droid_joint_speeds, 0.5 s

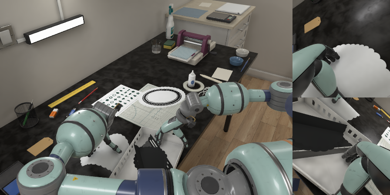R joints 84 2 -93 87 -104 61 -155, 452 174 30, -14 -14 -98, 42 89 -19, 96, tips 16 -11 123, 21 106 124, 4 104 126, -13 107 122. L joints 102 80 -110 111 72 -81 91, 452 446 50, -19 -30 -94, -50 -79 35, 96, tips 15 21 118, 21 -112 121, 4 -114 122, -12 -112 119. Torso joints 279. Camera -210 395 773, 80 -14 -59, -18 -98 -1

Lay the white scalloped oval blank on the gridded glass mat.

[0.00, 0.00, 0.00, 0.00, 0.00, 0.00, 0.00, 0.00, -0.002, 0.001, 0.000, 0.000, 0.000, 0.000, -0.001, 0.005, -0.001, 0.000, 0.000, 0.000, 0.03, 0.02, 0.02, 0.29, -0.28, -0.17, 0.26, 0.09, 0.000, -0.025, 0.012, 0.000, 0.029, 0.003, 0.000, 0.032, 0.002, 0.000, 0.034, 0.001, 0.000]
